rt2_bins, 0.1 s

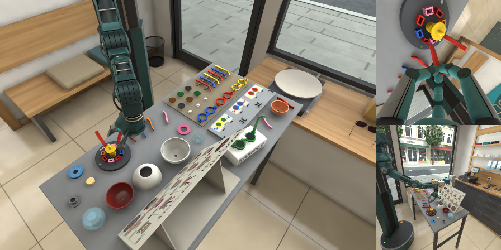R 568 72 118, -41 -49 -77, -55 -54 64, 0, tips 0 -5 151, 8 5 152, -9 5 152. Base. Camera 1120 274 759, -65 5 -75, 7 100 1

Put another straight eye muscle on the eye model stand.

0 129 128 127 128 128 128 255 128 128 128 128 128 128 128 128 127 128 128 128
